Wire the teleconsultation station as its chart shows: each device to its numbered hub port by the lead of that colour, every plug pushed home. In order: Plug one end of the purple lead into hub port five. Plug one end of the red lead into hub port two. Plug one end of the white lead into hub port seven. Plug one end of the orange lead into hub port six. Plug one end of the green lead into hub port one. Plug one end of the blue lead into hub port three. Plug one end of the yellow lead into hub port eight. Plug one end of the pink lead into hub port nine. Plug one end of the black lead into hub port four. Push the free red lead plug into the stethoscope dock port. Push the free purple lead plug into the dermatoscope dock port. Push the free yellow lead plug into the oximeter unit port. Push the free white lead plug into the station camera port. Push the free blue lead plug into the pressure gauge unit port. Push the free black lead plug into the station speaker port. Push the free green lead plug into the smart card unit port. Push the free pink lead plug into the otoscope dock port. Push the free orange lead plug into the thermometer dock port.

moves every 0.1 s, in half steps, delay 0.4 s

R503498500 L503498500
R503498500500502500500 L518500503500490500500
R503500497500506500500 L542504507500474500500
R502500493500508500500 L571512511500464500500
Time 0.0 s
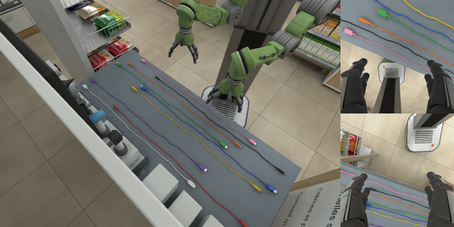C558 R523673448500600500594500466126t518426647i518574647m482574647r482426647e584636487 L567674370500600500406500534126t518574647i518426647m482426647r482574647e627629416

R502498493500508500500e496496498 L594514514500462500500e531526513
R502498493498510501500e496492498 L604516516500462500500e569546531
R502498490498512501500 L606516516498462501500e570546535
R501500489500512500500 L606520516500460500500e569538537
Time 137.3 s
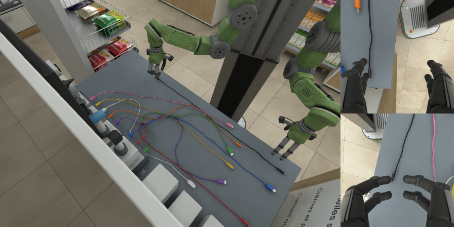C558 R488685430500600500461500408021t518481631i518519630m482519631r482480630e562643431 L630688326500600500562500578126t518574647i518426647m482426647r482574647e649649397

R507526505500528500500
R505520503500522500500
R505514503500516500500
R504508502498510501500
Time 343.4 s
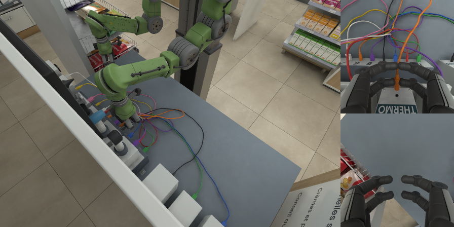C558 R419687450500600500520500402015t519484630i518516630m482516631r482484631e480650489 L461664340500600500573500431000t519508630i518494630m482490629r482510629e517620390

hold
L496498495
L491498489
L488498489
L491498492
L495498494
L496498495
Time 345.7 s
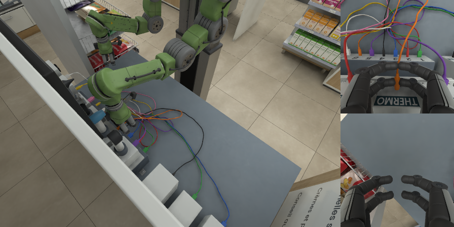C558 R419687450500600500520500402015t519484630i518516630m482516631r482484631e480650489 L457664336500600500573500432000t519508630i518494630m482490629r482511629e512618386

hold
L503498503m500526480
L501498502t500487490i500520484m500520487r500480487
Lt500498497i500504495m500506496r500493496
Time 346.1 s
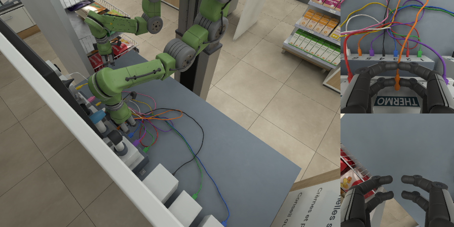C558 R418687450500600500520500402015t519484630i518516630m482516631r482484631e480650489 L457664336500600500573500431000t519508630i518494630m482490629r482511629e513619387

Lt500507500i500491500m500496501r500504501
Lt500508500i500489500m500494501r500506501
Lt500509501i500489501m500494501r500506501
Lt500503501i500495501m500496501
Lm500499500r500501500
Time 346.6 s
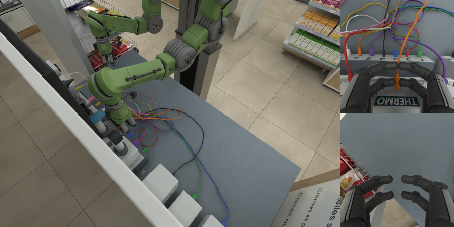C558 R419687450500600500520500402015t519484630i518516630m482516631r482484631e480650489 L457664336500600500573500431000t519508630i518494630m482490629r482511629e513618387

Li500501500r500499500
Lm500501500
L501494502
L503484503
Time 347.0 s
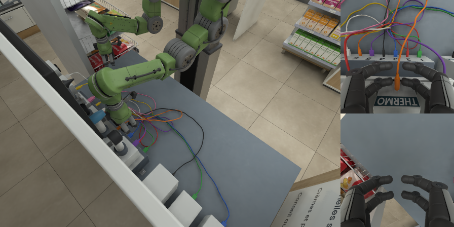C558 R419687450500600500520500402015t519484630i518516630m482516631r482484631e480650489 L458664336500600500573500431018t519517630i518483630m482483630r482517631e513618387

L507472505
L510460510
L518456519t500504500i500495500m500495500r500505500e512472511
L536468538t500510500i500490500m500490500r500510500
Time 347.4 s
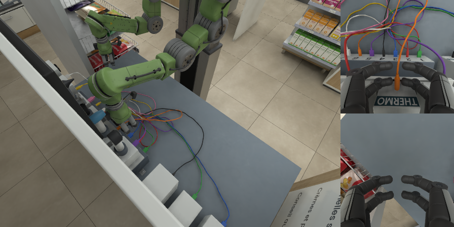C558 R419687450500600500520500402015t519484630i518516630m482516631r482484631e480650489 L458664336500600500573500432016t519516631i518484630m482484630r482516630e513618387

L552480553t500515500i500485500m500485500r500515500
L561484561t500512501i500487501m500487501r500513501
L562484563
L559486563m500496501r500504501e551504546
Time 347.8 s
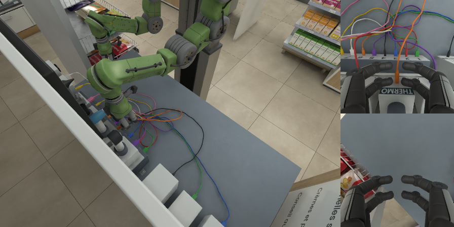C558 R419687450500600500520500402015t519484630i518516630m482516631r482484631e480649489 L459656338499600500573500432018t519517631i518483630m482483631r482517630e515614388

L553488555i500499501e544506541
L541490544e537502532
L530494530e525498521
L515498516
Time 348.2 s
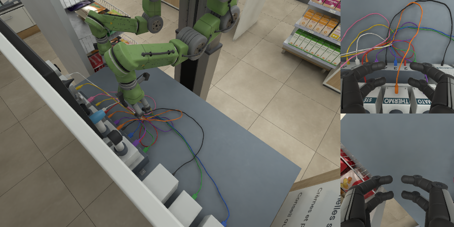C558 R419687450500600500520500402015t519484630i518516630m482516631r482484631e480649489 L471652350499600499573500431048t519532632i518468631m482468631r482532631e526614399

hold
hold
hold
hold
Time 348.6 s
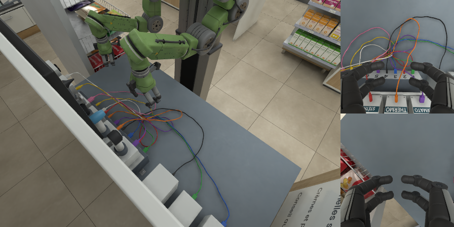C558 R419687450500600500520500402015t519484630i518516630m482516631r482484631e480649489 L480650359499600499573500431050t519533632i518467632m482467632r482533632e534615406

hold
hold
hold
hold
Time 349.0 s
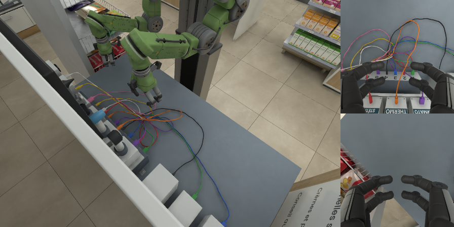C558 R419687450500600500520500402015t519484630i518516630m482516631r482484631e480649489 L480650360500600500573500431050t519533632i518467632m482467632r482533632e535615407

hold
hold
hold
hold
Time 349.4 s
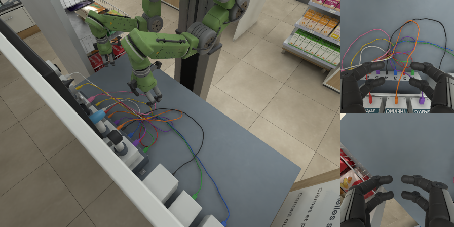C558 R419687450500600500520500402015t519484630i518516630m482516631r482484631e480649489 L480650360500600500573500431050t519533632i518467632m482467632r482533632e535615407

hold
hold
hold
hold
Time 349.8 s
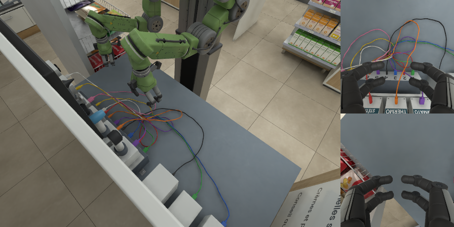C558 R419687450500600500520500402015t519484630i518516630m482516631r482484631e480649489 L480650360500600500573500431050t519533632i518467632m482467632r482533632e535615407

done
